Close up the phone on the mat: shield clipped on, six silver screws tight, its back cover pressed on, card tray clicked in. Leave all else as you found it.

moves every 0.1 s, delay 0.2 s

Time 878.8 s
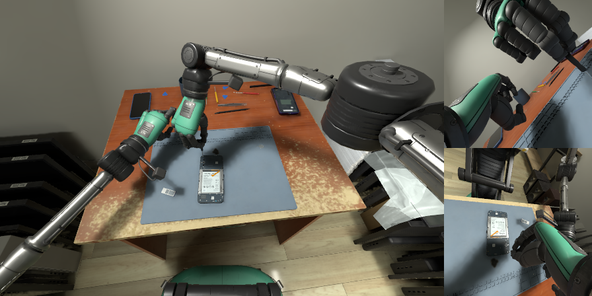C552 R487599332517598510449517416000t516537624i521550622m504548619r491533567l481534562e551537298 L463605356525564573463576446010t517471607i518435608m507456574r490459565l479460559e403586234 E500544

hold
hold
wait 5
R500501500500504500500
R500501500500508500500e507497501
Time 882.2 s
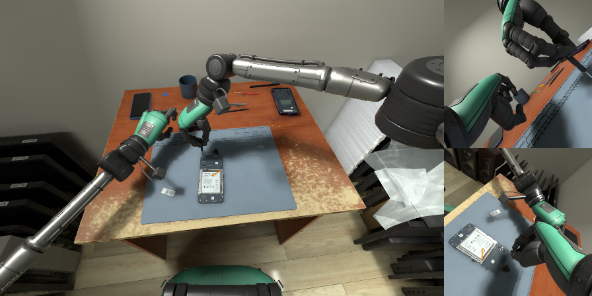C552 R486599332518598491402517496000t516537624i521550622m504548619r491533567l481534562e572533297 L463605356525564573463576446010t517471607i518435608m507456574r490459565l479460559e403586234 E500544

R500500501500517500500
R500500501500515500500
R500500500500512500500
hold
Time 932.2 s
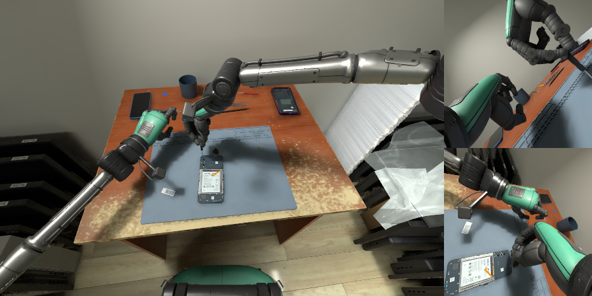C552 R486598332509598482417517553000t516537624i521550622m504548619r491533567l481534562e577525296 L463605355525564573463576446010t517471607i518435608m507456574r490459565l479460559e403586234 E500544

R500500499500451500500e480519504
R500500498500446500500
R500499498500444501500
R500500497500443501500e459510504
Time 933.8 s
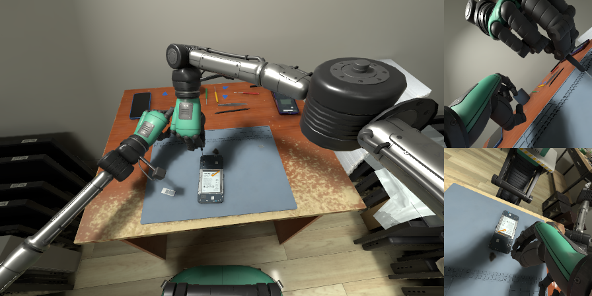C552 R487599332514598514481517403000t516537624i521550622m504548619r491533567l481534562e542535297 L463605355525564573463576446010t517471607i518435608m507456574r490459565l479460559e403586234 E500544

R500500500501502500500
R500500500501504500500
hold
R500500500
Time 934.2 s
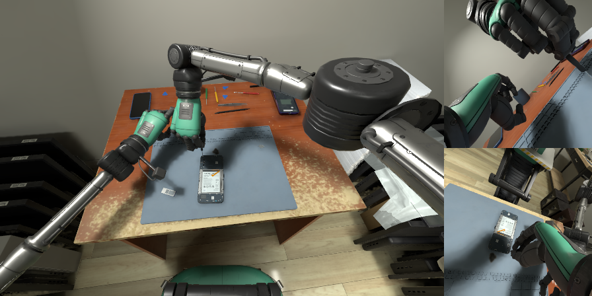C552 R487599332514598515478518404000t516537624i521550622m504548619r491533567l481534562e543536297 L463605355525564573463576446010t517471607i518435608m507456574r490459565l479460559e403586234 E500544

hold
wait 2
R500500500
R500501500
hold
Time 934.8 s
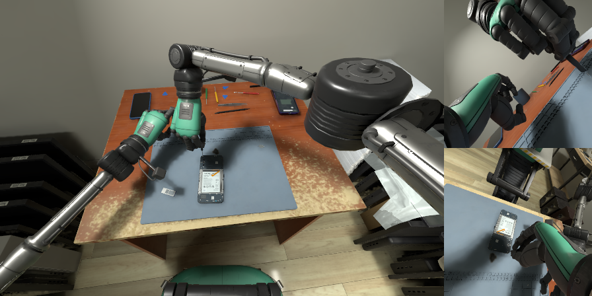C552 R487599332514598515478518404000t516537624i521550622m504548619r491533567l481534562e543536297 L463605355525564573463576446010t517471607i518435608m507456574r490459565l479460559e403586234 E500544

hold
hold
R500499500
R500499500500501500500
R500499500500503500500
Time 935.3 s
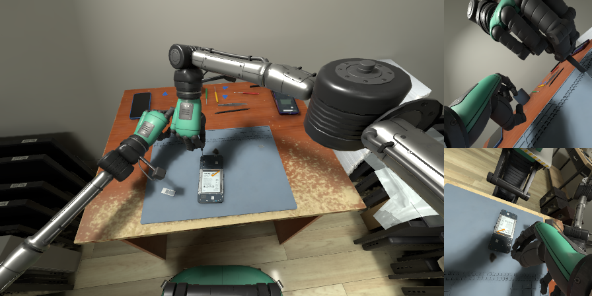C552 R487599332514598515478518404000t516537624i521550622m504548619r491533567l481534562e543536297 L463605356525564573463576446010t517471607i518435608m507456574r490459565l479460559e403586234 E500544

R500499500500504500500
R500500499500504500500
hold
hold
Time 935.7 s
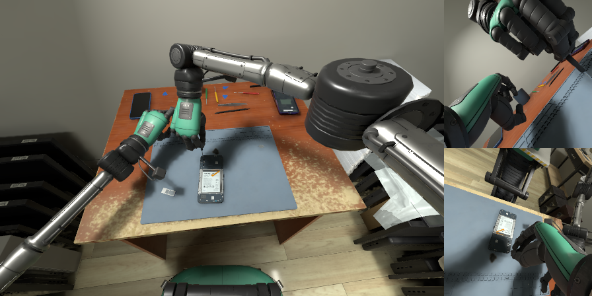C552 R487599332515598514473518405000t516537624i521550622m504548619r491533567l481534562e544536297 L463605355525564573463576446010t517471607i518435608m507456574r490459565l479460559e403586234 E500544

hold
hold
R501499500499502500500
R501499500499504500500
hold
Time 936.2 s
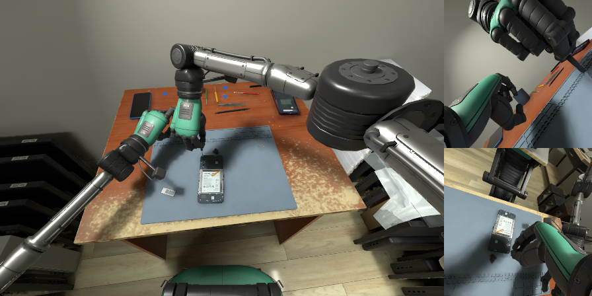C552 R487599332515598514473518405000t516537624i521550622m504548619r491533567l481534562e544536297 L463605355525564573463576446010t517471607i518435608m507456574r490459565l479460559e403586234 E500544

hold
R499500500501502500500
R499500500501504500500e503496501
R500500500
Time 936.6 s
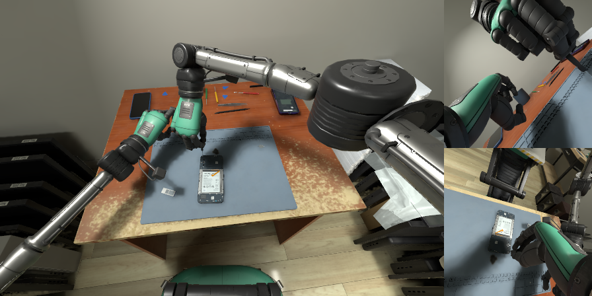C552 R487599332515598512469517406000t516537624i521550622m504548619r491533567l481534562e545536297 L463605355525564573463576446010t517471607i518435608m507456574r490459565l479460559e403586234 E500544

hold
hold
hold
hold
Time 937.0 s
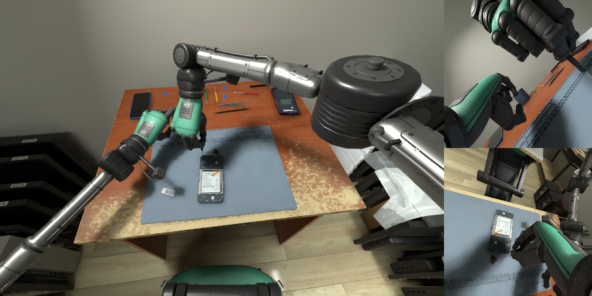C552 R487599332516598513466517408000t516537624i521550622m504548619r491533567l481534562e546535297 L463605355525564573463576446010t517471607i518435608m507456574r490459565l479460559e403586234 E500544

R500500500
hold
hold
hold
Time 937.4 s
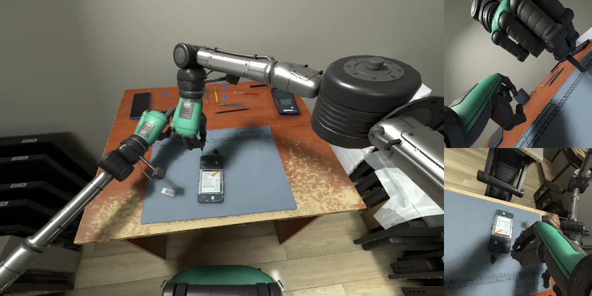C552 R487599332516598513466517408000t516537624i521550622m504548619r491533567l481534562e546535297 L463605355525564573463576446010t517471607i518435608m507456574r490459565l479460559e403586234 E500544

hold
R500501499
hold
R501501500500501500500
R501501500500504500500
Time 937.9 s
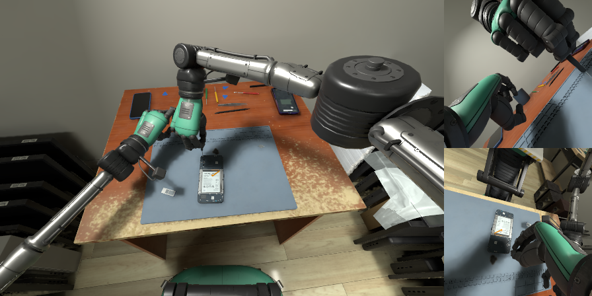C552 R487599332516598513466518408000t516537624i521550622m504548619r491533567l481534562e546535297 L463605355525564573463576446010t517471607i518435608m507456574r490459565l479460559e403586234 E500544

R500501500499508500500
R500500500499511500500
R500501501500514500500
R500501500500516500500
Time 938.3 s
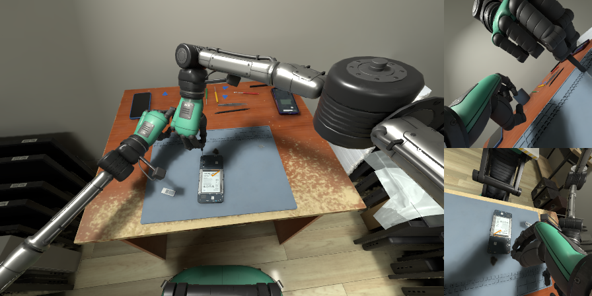C552 R487599332517598510458517411000t516537624i521550622m504548619r491533567l481534562e547536297 L463605356525564573463576446010t517471607i518435608m507456574r490459565l479460559e403586234 E500544

R500500500500516500500
R500500500500516500500
R500501501500516500500
R499501500500515500500
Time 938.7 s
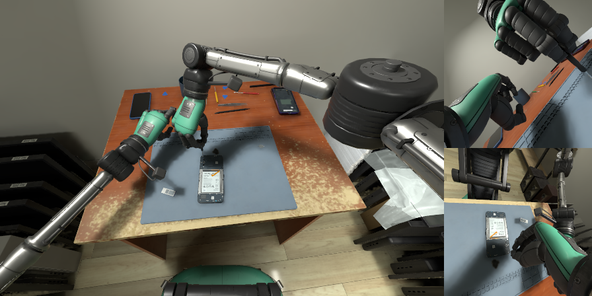C552 R487599332519598507439517422000t516537624i521550622m504548619r491533567l481534562e552536298 L463605356525564573463576446010t517471607i518435608m507456574r490459565l479460559e403586234 E500544

R500500500500515500500e512497501
R500500500500516500500
R500500500500516500500
R499500500500515500500
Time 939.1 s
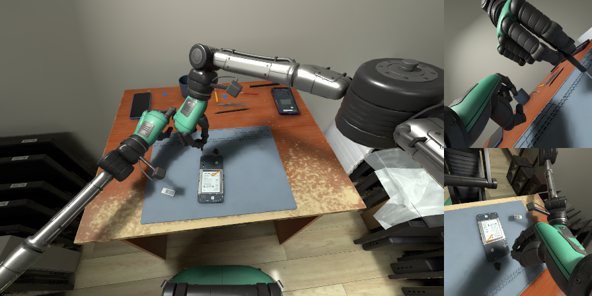C552 R487599332521598502422518440000t516537624i521550622m504548619r491533567l481534562e557536298 L463605356525564573463576446010t517471607i518435608m507456574r490459565l479460559e403586234 E500544

R500500500500515500500
R500500501500513500500
R500500500500510500500
R500500500500506500500
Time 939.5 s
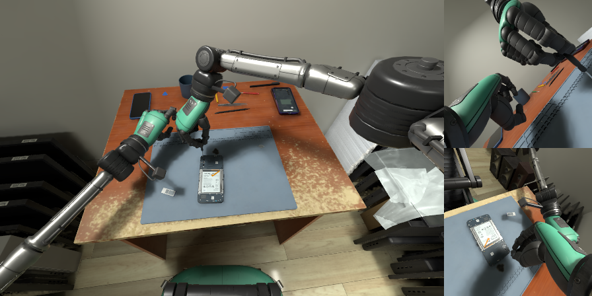C552 R487599331521598499413518454000t516537624i521550622m504548619r491533567l481534562e562536298 L463605355525564573463576446010t517471607i518435608m507456574r490459565l479460559e403586234 E500544

R500500500
hold
hold
hold
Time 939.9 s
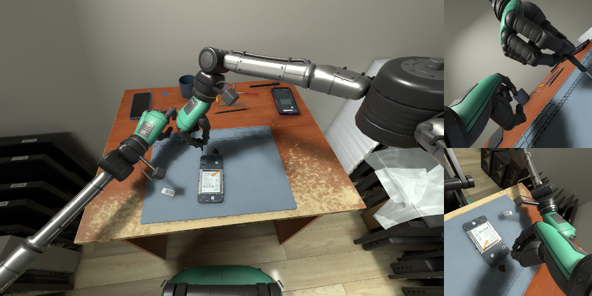C552 R487599331521598498411518459000t516537624i521550622m504548619r491533567l481534562e563536298 L463605355525564573463576446010t517471607i518435608m507456574r490459565l479460559e403586234 E500544

R500500500500504500500
R500500500500509500500
R500500501500514500500e510495499
R500500501500517500500
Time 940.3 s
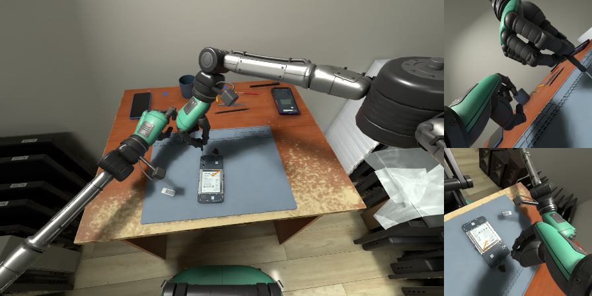C552 R487599331520598496408518464000t516537624i521550622m504548619r491533567l481534562e564536298 L463605355525564573463576446010t517471607i518435608m507456574r490459565l479460559e403586234 E500544

R500500500500518500500
R500500500500518501500
R500500501500518501500
R500500501500518500500
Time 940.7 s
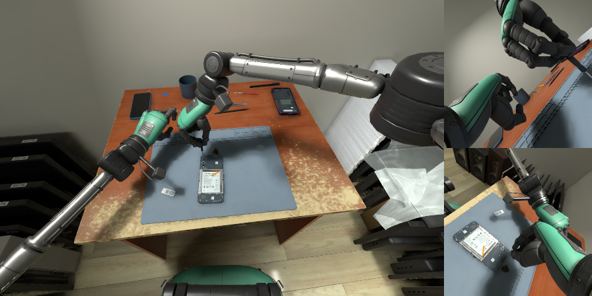C552 R486599331519598492402518487000t516537624i521550622m504548619r491533567l481534562e569534297 L463605356525564573463576446010t517471607i518435608m507456574r490459565l479460559e403586234 E500544

R500500500500518500500e509491499
R500500501500518500500
R500500501500518500500
R500500500500518500500
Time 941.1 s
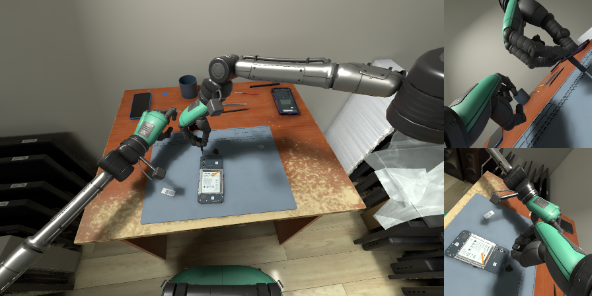C552 R486599332515598487403517515000t516537624i521550622m504548619r491533567l481534562e573531296 L463605356525564573463576446010t517471607i518435608m507456574r490459565l479460559e403586234 E500544

R501500500500519500500
R500500500500519500500
R500500501500518500500e504488499
R500500501500518500500
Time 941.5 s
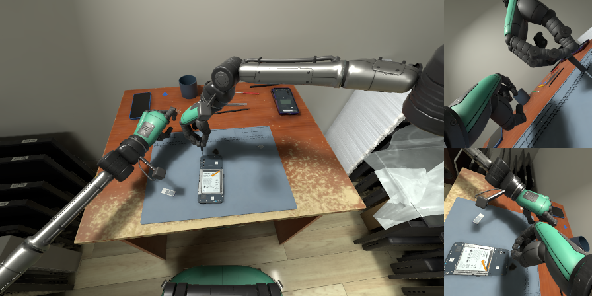C552 R486600332512598483409517537000t516537624i521550622m504548619r491533567l481534562e576528296 L463605356525564573463576446010t517471607i518435608m507456574r490459565l479460559e403586234 E500544

R501500501500518500500
R501500500500518500500
R501500500500518500500
R500500500500518500500e497489500
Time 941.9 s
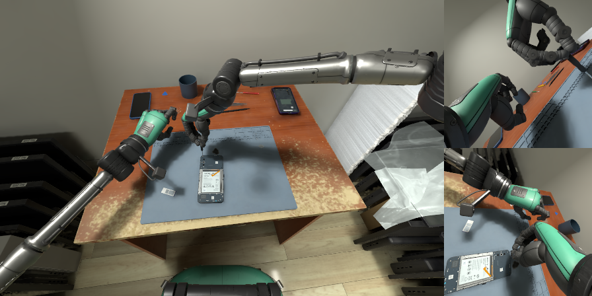C552 R486599332508598481421517558000t516537624i521550622m504548619r491533567l481534562e577523296 L463605355525564573463576446010t517471607i518435608m507456574r490459565l479460559e403586234 E500544

R500500500500516500500
R500500500500513500500
hold
hold
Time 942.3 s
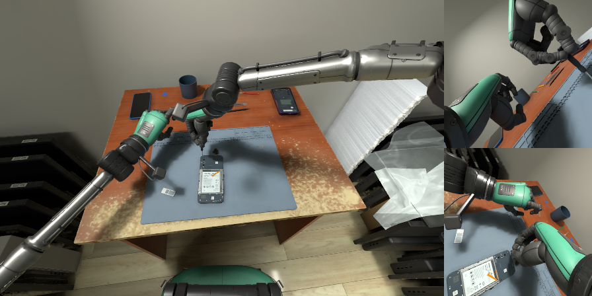C552 R486600332503598480437517575000t516537624i521550622m504548619r491533567l481534562e576520296 L463605356525564573463576446010t517471607i518435608m507456574r490459565l479460559e403586234 E500544

hold
hold
R501500500500505499500
R501500499500509499500
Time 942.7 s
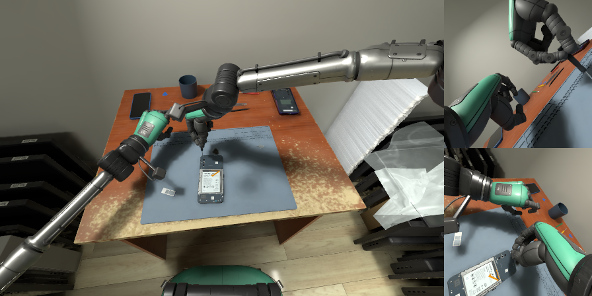C552 R486600332503598480437517576000t516537624i521550622m504548619r491533567l481534562e576520296 L463605356525564573463576446010t517471607i518435608m507456574r490459565l479460559e403586234 E500544

R501500499500513500500
R500500499500516500500
R500500500500518500500
R500500500500518500500e494495501
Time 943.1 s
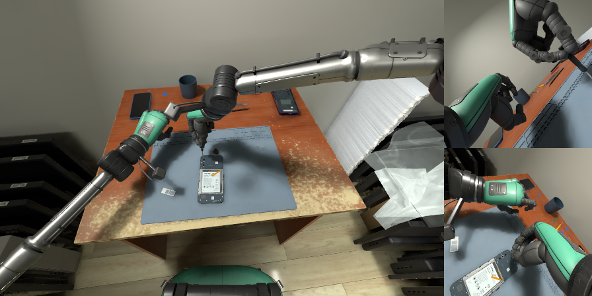C552 R486600332499598480453518587000t516537624i521550622m504548619r491533567l481534562e575519296 L463605356525564573463576446010t517471607i518435608m507456574r490459565l479460559e403586234 E500544

R500500500500517500500
R500500500500517500500
R501500500500515500500
R501500500500512500500
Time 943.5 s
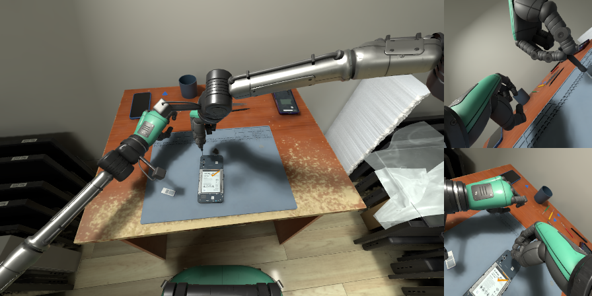C552 R486599332495598480473518595000t516537624i521550622m504548619r491533567l481534562e573518296 L463605355525564573463576446010t517471607i518435608m507456574r490459565l479460559e403586234 E500544

hold
hold
R500500500500501500500
hold
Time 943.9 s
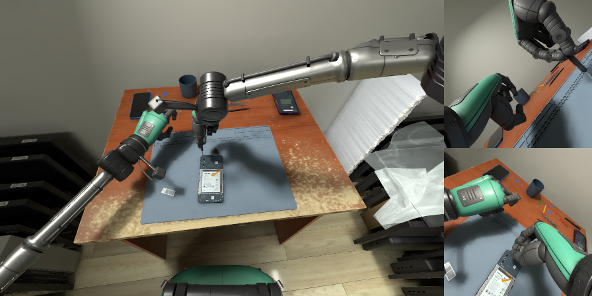C552 R486599332492598481483518597000t516537624i521550622m504548619r491533567l481534562e572518296 L463605355525564573463576446010t517471607i518435608m507456574r490459565l479460559e403586234 E500544

hold
hold
R500500500500504500500
R500500500499508500500
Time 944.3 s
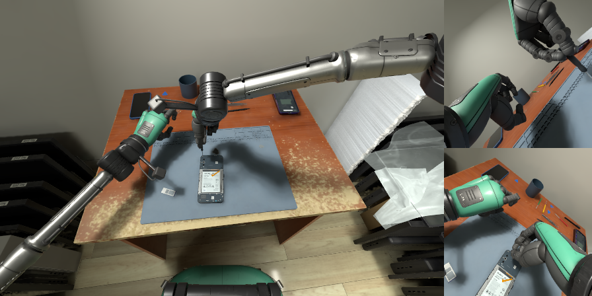C552 R486599332492598481484517597000t516537624i521550622m504548619r491533567l481534562e572518296 L463605355525564573463576446010t517471607i518435608m507456574r490459565l479460559e403586234 E500544

R500500500499513500500e492497501
R501500500500516500500
R500500500500518500500
R501501499500518499500
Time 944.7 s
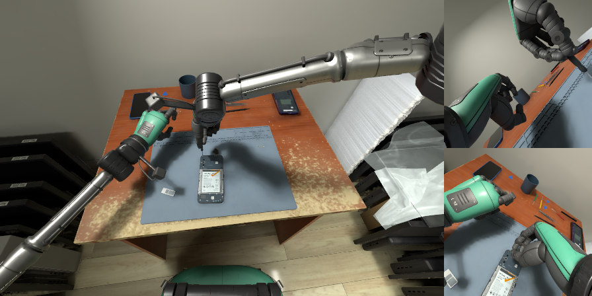C552 R486599332489598482499518598000t516537624i521550622m504548619r491533567l481534562e569517297 L463605356525564573463576446010t517471607i518435608m507456574r490459565l479460559e403586234 E500544

R500500499500518499500
R500500499500517500500
R500500500500515500500
R500500500500511500500
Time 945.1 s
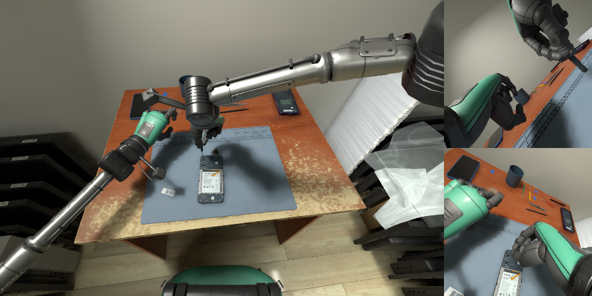C552 R486600332485598485524518595000t516537624i521550622m504548619r491533567l481534562e566518297 L463605356525564573463576446010t517471607i518435608m507456574r490459565l479460559e403586234 E500544

R500500500500507500500
hold
hold
R501499501500500500500
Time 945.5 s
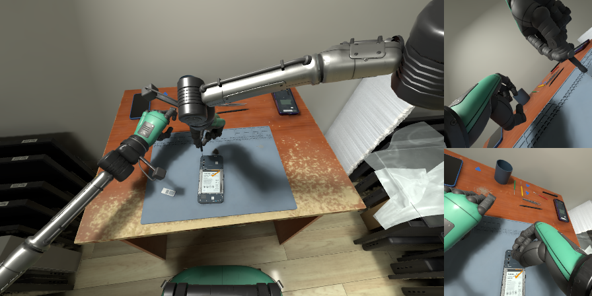C552 R486600332484598487535518592000t516537624i521550622m504548619r491533567l481534562e564519298 L463605356525564573463576446010t517471607i518435608m507456574r490459565l479460559e403586234 E500544

R501498501
R501497501500498500500e503494499
R500497500500492500500
R499498500500481500500
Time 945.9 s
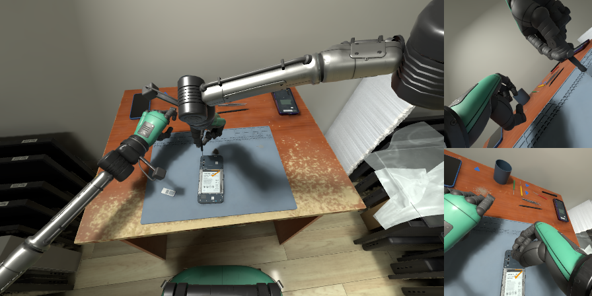C552 R487599333484598487534518592000t516537624i521550622m504548619r491533567l481534562e564518298 L463605356525564573463576446010t517471607i518435608m507456574r490459565l479460559e403586234 E500544

R499498500500470500500
R499499500500457501500e523499496
R499499500500448501500
R499499500500446501500
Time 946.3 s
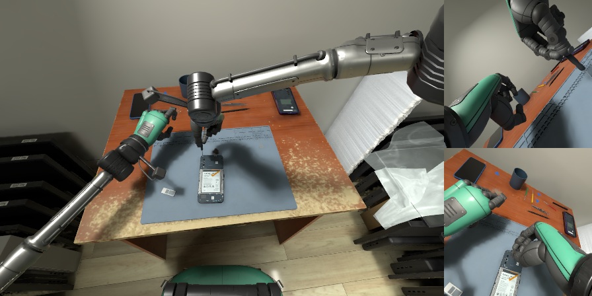C552 R487599332492598480487519597000t516537624i521550622m504548619r491533567l481534562e570517297 L463605355525564573463576446010t517471607i518435608m507456574r490459565l479460559e403586234 E500544

R499500500500449501500e513508498
R498500499500451501500
R498500499501451500500
R499499499501451501500
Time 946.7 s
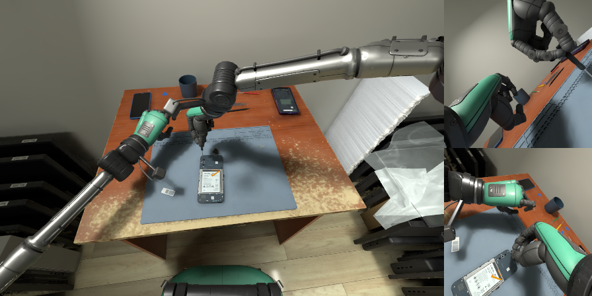C552 R486598332506598479427519566000t516537624i521550622m504548619r491533567l481534562e576520296 L463605355525564573463576446010t517471607i518435608m507456574r490459565l479460559e403586234 E500544

R500500498500449501500e492534502
R500500498500447501500
R500501498500444500500
R500500498501442500500
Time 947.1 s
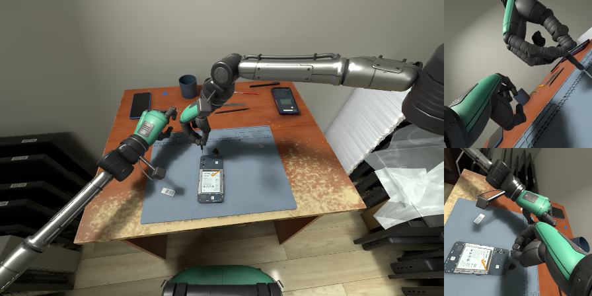C552 R486598331516598486402518511000t516537624i521550622m504548619r491533567l481534562e573532296 L463605356525564573463576446010t517471607i518435608m507456574r490459565l479460559e403586234 E500544

R500500497500441501500
R501500498500441501500e454502502
R501500498500441500500
R502499499501442500500
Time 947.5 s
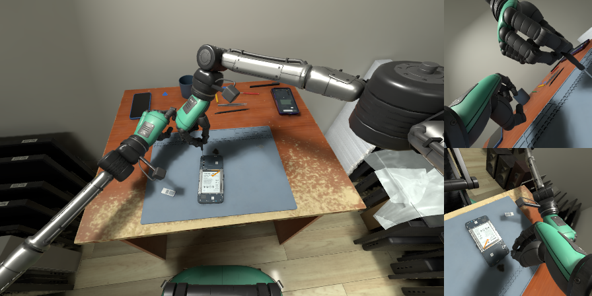C552 R487599332520598504431517430000t516537624i521550622m504548619r491533567l481534562e557537298 L463605356525564573463576446010t517471607i518435608m507456574r490459565l479460559e403586234 E500544

R501499499501450500500
R502500500501461500500
R502500501501479499500
R501501500501495499500
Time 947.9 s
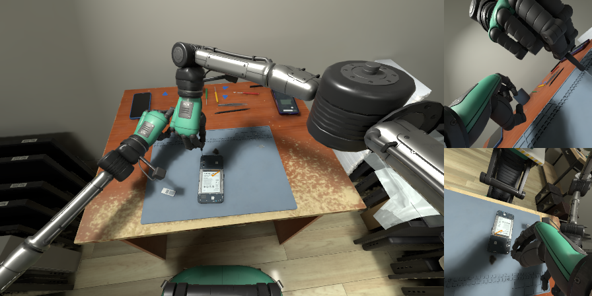C552 R487598332514598514481517403000t516537624i521550622m504548619r491533567l481534562e543536297 L463605355525564573463576446010t517471607i518435608m507456574r490459565l479460559e403586234 E500544

R500501500501504499500
R500502500500507500500e504498501
hold
hold
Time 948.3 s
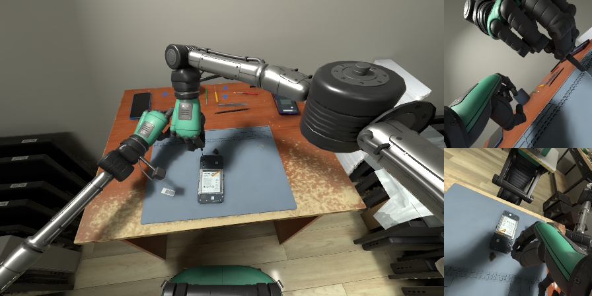C552 R487599332514598515483517403000t516537624i521550622m504548619r491533567l481534562e542536296 L463605355525564573463576446010t517471607i518435608m507456574r490459565l479460559e403586234 E500544

hold
hold
hold
R500500500500502500500
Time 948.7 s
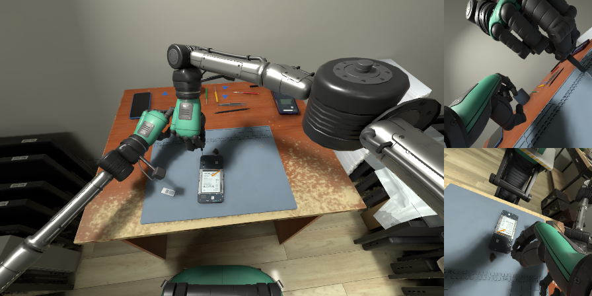C552 R487599332514598515481517403000t516537624i521550622m504548619r491533567l481534562e542536297 L463605355525564573463576446010t517471607i518435608m507456574r490459565l479460559e403586234 E500544

R500500500500504500500
hold
hold
hold
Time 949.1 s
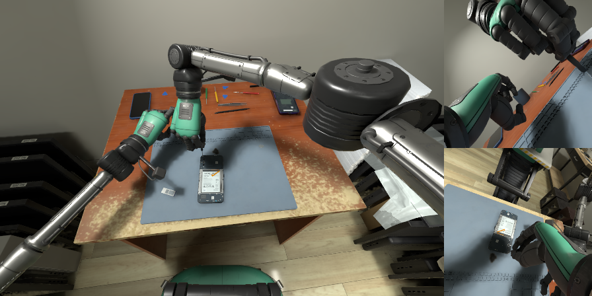C552 R487599332515598514477517404000t516537624i521550622m504548619r491533567l481534562e543536297 L463605355525564573463576446010t517471607i518435608m507456574r490459565l479460559e403586234 E500544

hold
R500499500500502500500
R500499500500504500500
hold
hold
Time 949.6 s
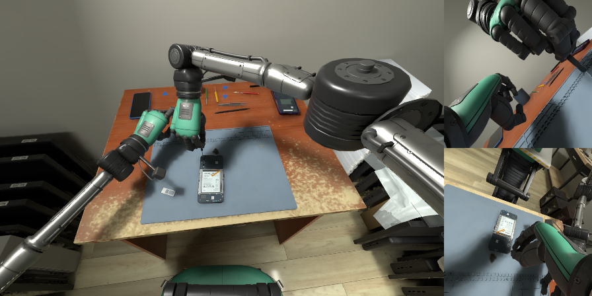C552 R487599332515598514476517405000t516537624i521550622m504548619r491533567l481534562e543536297 L463605355525564573463576446010t517471607i518435608m507456574r490459565l479460559e403586234 E500544

R500500500500502500500
R500500500500504500500
hold
hold
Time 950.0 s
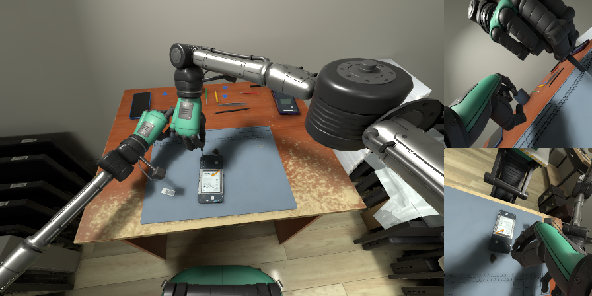C552 R487599332516598513472517406000t516537624i521550622m504548619r491533567l481534562e544536297 L463605355525564573463576446010t517471607i518435608m507456574r490459565l479460559e403586234 E500544

hold
R500500500
hold
hold
R501501499
